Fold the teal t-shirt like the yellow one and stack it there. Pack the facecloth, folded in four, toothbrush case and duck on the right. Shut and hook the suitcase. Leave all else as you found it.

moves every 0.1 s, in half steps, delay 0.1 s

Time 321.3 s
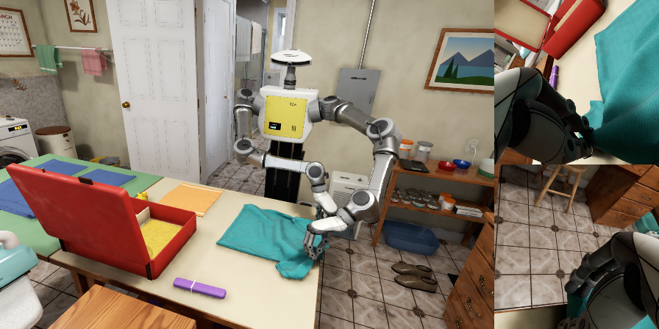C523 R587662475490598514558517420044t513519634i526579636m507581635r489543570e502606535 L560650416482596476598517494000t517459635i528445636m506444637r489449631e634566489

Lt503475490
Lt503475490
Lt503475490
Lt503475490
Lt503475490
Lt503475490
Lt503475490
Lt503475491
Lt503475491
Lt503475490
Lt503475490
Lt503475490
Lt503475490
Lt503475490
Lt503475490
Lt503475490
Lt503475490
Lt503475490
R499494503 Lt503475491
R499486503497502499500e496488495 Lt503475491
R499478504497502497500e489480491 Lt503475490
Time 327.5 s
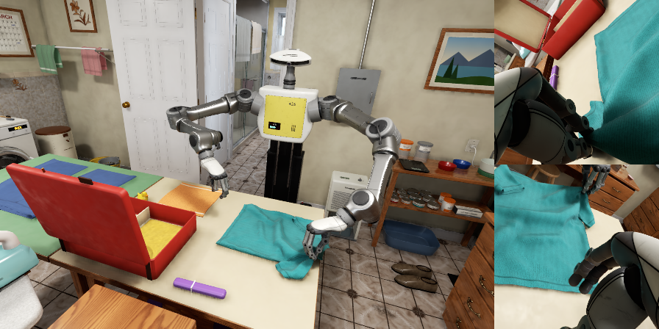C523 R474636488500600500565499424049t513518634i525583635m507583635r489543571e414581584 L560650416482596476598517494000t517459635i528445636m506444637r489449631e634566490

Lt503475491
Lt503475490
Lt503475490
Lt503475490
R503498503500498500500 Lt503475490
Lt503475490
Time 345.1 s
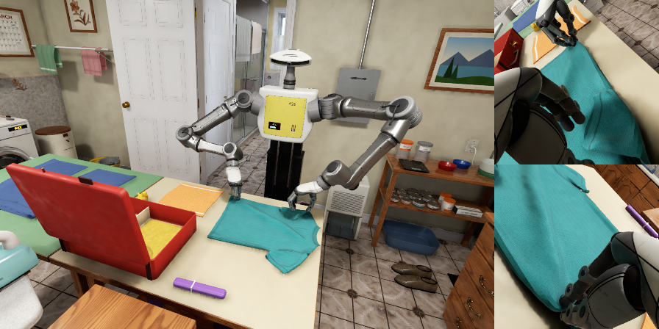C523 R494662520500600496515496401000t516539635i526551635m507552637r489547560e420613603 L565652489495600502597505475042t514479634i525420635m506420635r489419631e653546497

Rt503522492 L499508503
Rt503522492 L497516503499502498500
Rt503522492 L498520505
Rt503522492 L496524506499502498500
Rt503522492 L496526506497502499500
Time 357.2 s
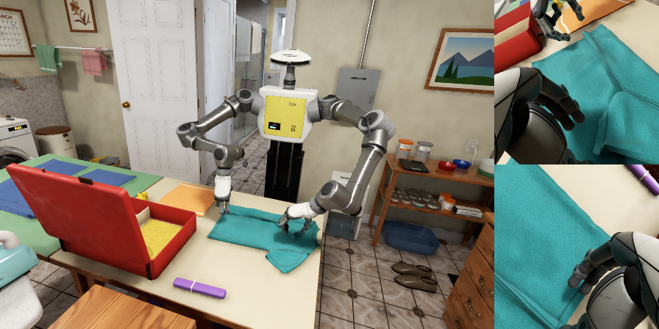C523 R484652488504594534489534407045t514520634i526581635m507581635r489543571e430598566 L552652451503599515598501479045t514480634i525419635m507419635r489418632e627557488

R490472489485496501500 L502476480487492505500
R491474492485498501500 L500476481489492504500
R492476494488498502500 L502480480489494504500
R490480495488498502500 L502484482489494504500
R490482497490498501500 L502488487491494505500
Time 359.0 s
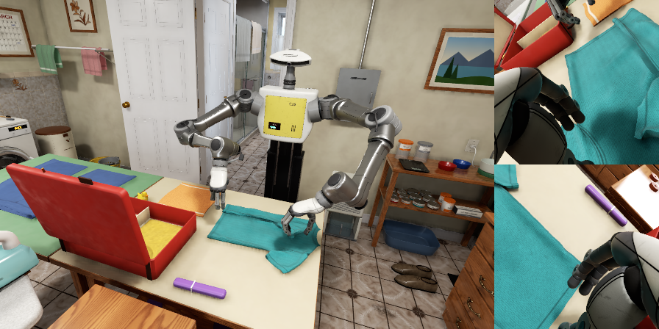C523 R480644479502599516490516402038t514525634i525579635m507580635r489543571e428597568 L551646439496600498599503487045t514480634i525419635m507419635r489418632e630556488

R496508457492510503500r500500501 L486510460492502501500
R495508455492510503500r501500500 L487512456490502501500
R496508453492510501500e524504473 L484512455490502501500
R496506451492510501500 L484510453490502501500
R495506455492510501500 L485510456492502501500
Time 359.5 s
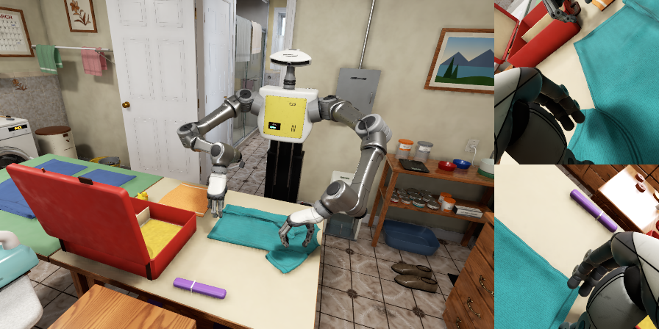C523 R478647466502599510482510402040t514523634i525579635m507579635r490543571e433598562 L547650426495600492599503485045t514480634i525419635m507419635r489418632e620564487

R497508461492510503500 L486510460492502501500
R497506467492508503500 L489508468492500501500
R497504473494506502500 L492506475
R499500485 L497502486496500501500
hold
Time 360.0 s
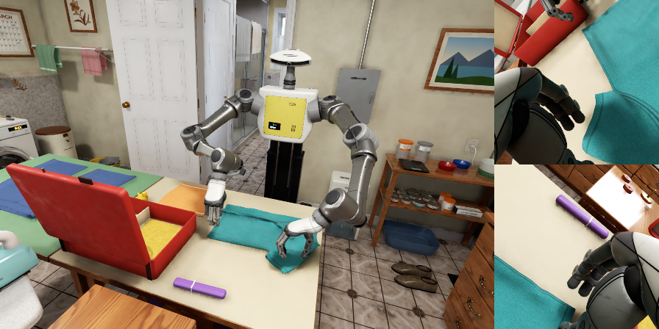C523 R478649458501600506476506403040t514523634i525579635m507579635r490543571e438600558 L545652418494599488599504484045t514480634i525419635m507419635r489418632e612573487

R501498502 L501496504
hold
R499498503
L501506504500498500500
L499514504498496501500
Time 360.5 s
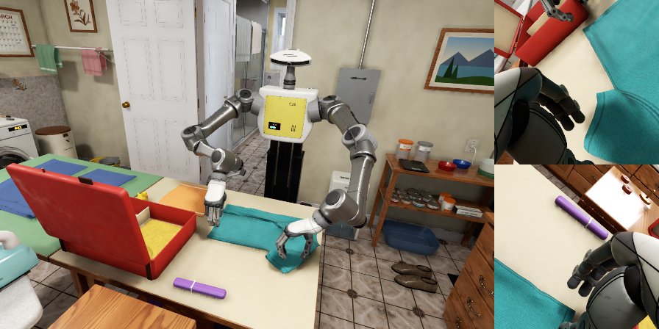C523 R478649458501600505476506403040t514523634i525579635m507579635r490543571e438600558 L545653417494599487599504484045t514480634i525419635m507419635r489418632e612573487

L499520504498494501500
L499522504498494501500
L500526506498494501500
L500528506496494501500
L500526506496494501500
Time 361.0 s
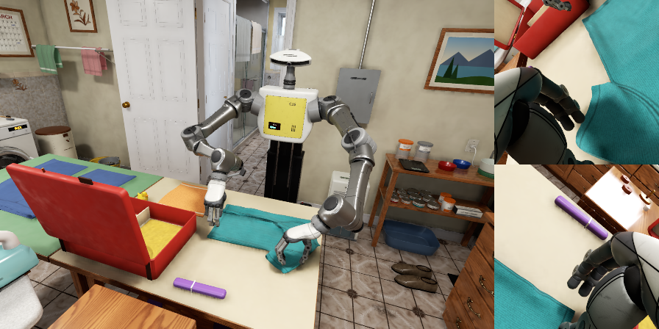C523 R478649458501600505476505403040t514523634i525579635m507579635r490543571e438600558 L544659417494599485599504489045t514480634i525419635m507419635r489418632e613577488

L499524504496494501500
L499520504498494501500
L499516504498494501500
L499508504
hold
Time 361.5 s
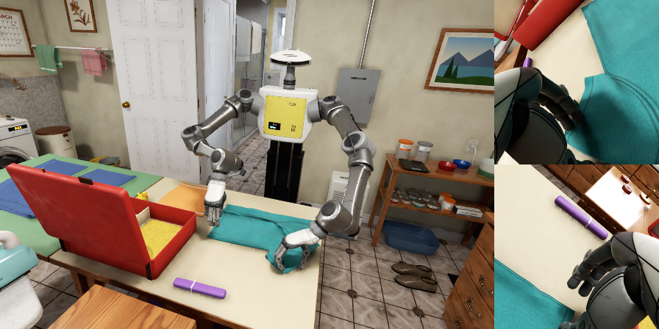C523 R478649458501600505476506403040t514523634i525579635m507579635r490543571e438600558 L544664417494598483600505494045t514480634i525419635m507419635r489418632e613580489

hold
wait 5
L499496504t501496500i500503500m500503500r500504500
L498496505t501495500i500505500m500504500r500506500
L496496506t501495500m500504500
L496496506t501496500i500504500m500504500r500506500
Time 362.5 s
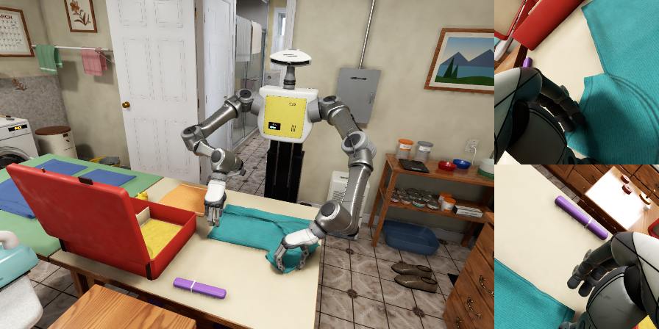C523 R478649458501600505476505403040t514523634i525579635m507579635r490543571e438600558 L543664418494598483600505494037t514476634i525423635m507422635r489424632e613580489

L497496503t501496500i500504500m500504500r500506500
L497498503t501496500i500504500m500504500r500506500
L498498505t501496500i500504500m500504500r500506500
L496498506t501496500i500504500m500504500r500506500
L497496503t501496500i500504500m500504500r500506500
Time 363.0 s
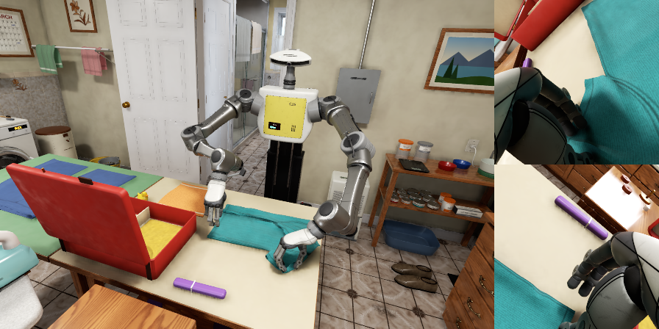C523 R478649458501600505476505403040t514523634i525579635m507579635r490543571e438600558 L542664418494598483600505494024t515470634i525429635m507429635r489434632e612580489

L495496504t501496500i500505500m500504500r500506500
Lt501496500i500505500m500504500r500506500
L498496505t501496500i500505500m500504500r500506500
L498496505t501496500i500505500m500504500r500506500
L495496504t501496500i500505500m500504500r500506499
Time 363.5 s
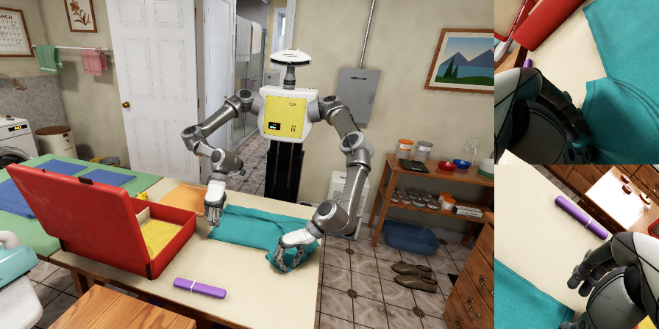C523 R478649458501600505476505403040t514523634i525579635m507579635r490543571e438600558 L541664418494598483600505494011t516464634i525437635m507435635r489443632e611580489

L495498504t501496500i500505500m500504500r500506499
Lt501496500i500505500m500504500r500505500
Lt501496500i500505500m500504500
Lt501496500i500506500m500504500
Lt501496500i500506499m500505500
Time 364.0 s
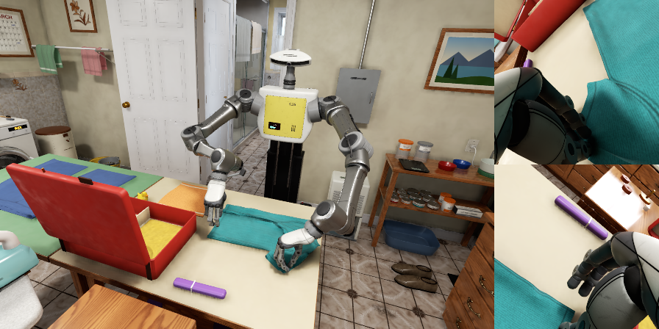C523 R478649458501600505476505403040t514523634i525579635m507579635r490543571e438600558 L540664418494598483600505494000t517458634i525443636m507441635r489449632e611580489

L499496504t501496500i500506498m500505500
Lt501495500i500504499m500505500
Lt501494500m500506500
Lt501493499
Lt501493498i499502499m499503498
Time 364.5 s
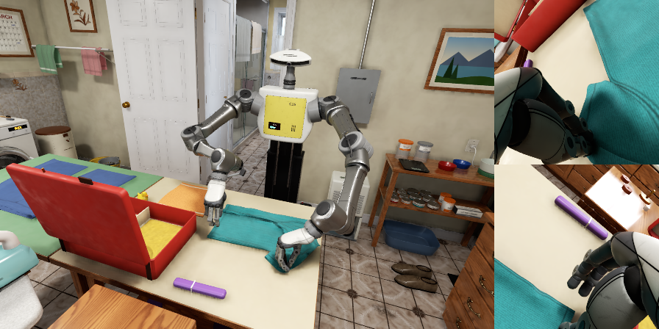C523 R478649458501600505476505403040t514523634i525579635m507579635r490543571e438600558 L540664418494598483600505494000t517457636i526447635m507445637r489449632e610580489

Lt502485495i498507497m499506496
Lt502479493i497510496m499508496
Lt502480492i496511495
L503494508t502481493i496512495m500505498
L504484511t502481493
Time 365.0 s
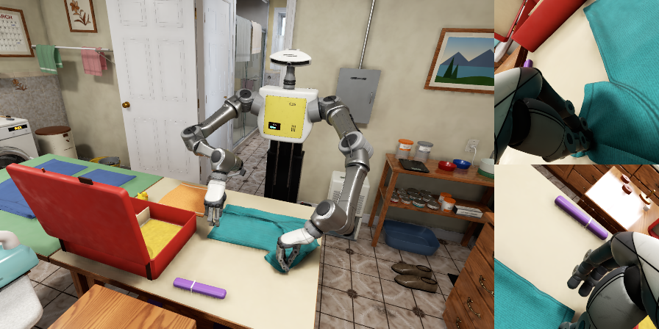C523 R478649458501600505476506403040t514523634i525579635m507579635r490543571e438600558 L540664418494598483600505494000t518453635i525445636m506449635r489449632e611580489

L506474517t502482493
L507470521t502482493
L508468525t502482493
L509464526498502501500t502482493
L512464530t502482493
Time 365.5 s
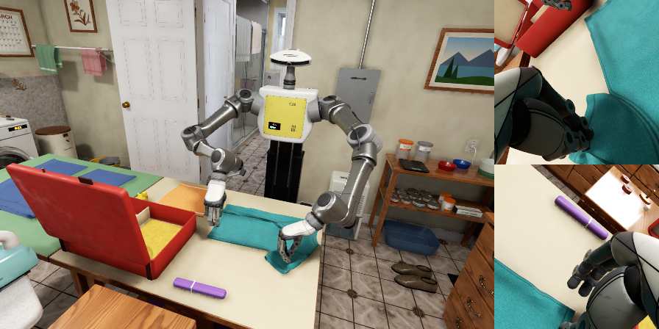C523 R478649458501600505476506403040t514523634i525579635m507579635r490543571e438600558 L542656423494598482600505493000t518452635i527445636m507449635r489449632e619570487

L511464532496504501500t500502500i498500500m500496500r500496500
L512464536494506500500
L514464540494506500500
L514466542494506500500t500499500i499502499
L514468542494506500500t500497499i499503498m500500501
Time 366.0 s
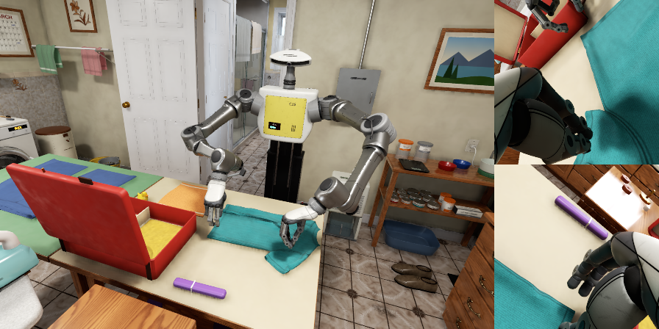C523 R478649458501600505476506403040t514523634i525579635m507579635r490543571e438600558 L545648431493597477599504489000t518455635i525444636m507446635r489445632e630559488

L514468540494506500500t500498499i499502499
L514472540494504500500
L511474538496504499500t500498499m500500499
L512478536496504499500
L511482532496504501500t500497499i500503499
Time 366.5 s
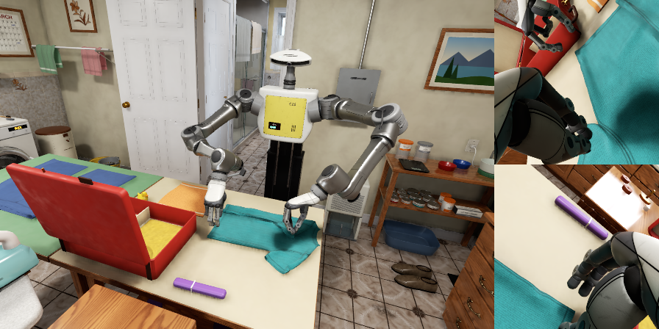C523 R478649458501600505476506403040t514523634i525579635m507579635r490543571e438600558 L548642440492596471599503485000t518455635i525444636m507446635r489445632e638551491

L510486530498504501500t500496499
L508490523i499503499
Li499503499
L499498504500500500500
hold
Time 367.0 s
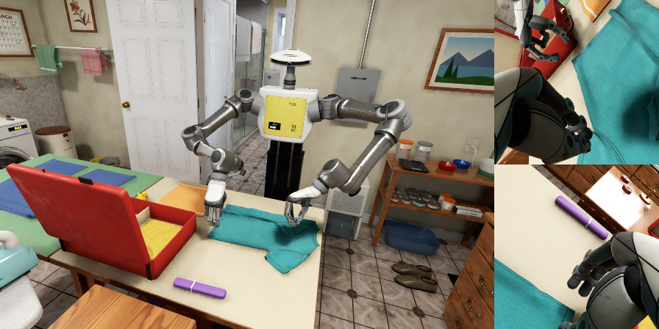C523 R478649458501600505476505403040t514523634i525579635m507579635r490543571e438600558 L549640444492595471599504483000t518454635i525444636m507446635r489445632e642549492

hold
hold
Lt501497499i499502499
hold
hold
Li500503499m500501500
hold
hold
hold
hold
Lt500498499
hold
Lt501497499
hold
Lt501496499
hold
hold
Lt501497499
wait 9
L498500494
L497504484502498499500t500502500i500497501m500496501r500495500
L494508477t497516501i502484502m500488501r500484501
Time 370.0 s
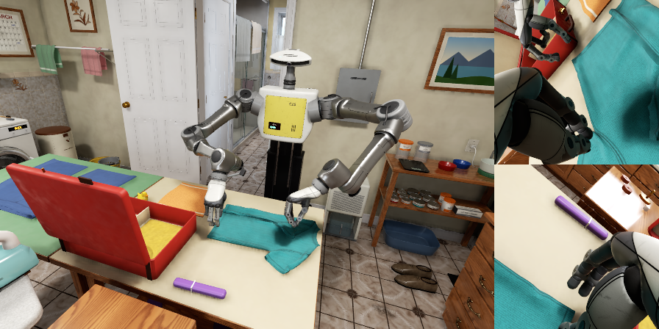C523 R478648458501600505476505403040t514523634i525579635m507579635r490543571e438600558 L549640443492595471599504483000t518454634i526444636m507446635r489445632e641550492

L493510475504498499500t495528500i502474501m501471501r500473501
L494512470504496501500t495528499i500474499m500475500r500473499
L493512467504496501500i498483498m500484499
L492514465504496501500t499507499m499491499r500493499
L491514463506494500500
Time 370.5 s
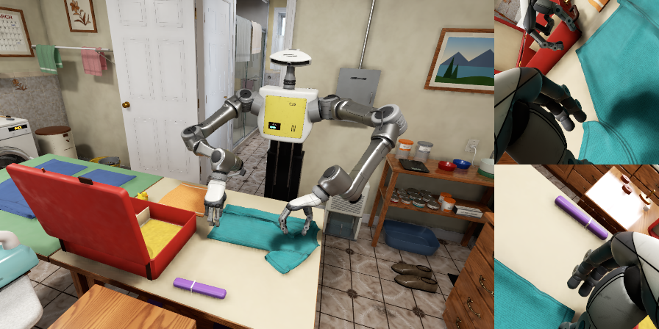C523 R478649458501600505476505403040t514523634i525579635m507579635r490543571e438600558 L548644435492596475599504486052t513484634i526415636m507418635r489413631e635555489

L493516462506494500500
L491514461504496501500m500499500
L491514463504496499500e451530492
L492512465504496499500e449528494
L493510468504496501500
